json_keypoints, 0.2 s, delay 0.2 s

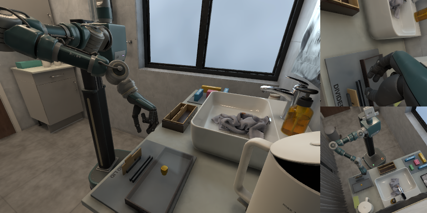R 388 -397 114, 2 -36 -93, 93 36 -12, 18, tips 15 31 124, 24 63 125, 7 63 126, -10 40 66, -22 39 60. Base. Camera 556 -849 426, -21 88 -42, 97 23 0
{"arm": {"points": [385.1, -353.7, 225.8, 370.2, -403.7, 116.1, 405.0, -390.3, 111.7], "thumb": [15.1, 30.6, 124.1], "index": [23.8, 63.1, 125.5], "middle": [6.7, 63.3, 125.5], "ring": [-10.3, 40.4, 65.6], "little": [-21.6, 38.9, 59.6]}, "base": [0.0, 0.0, 0.000]}

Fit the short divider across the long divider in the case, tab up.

{"arm": {"points": [373.5, -450.8, 231.1, 348.7, -461.2, 112.6, 386.5, -463.9, 111.0], "thumb": [15.2, 30.5, 124.2], "ring": [-10.4, 40.6, 65.7], "little": [-21.3, 39.4, 59.2]}, "base": [-0.1, 0.1, 0.000]}
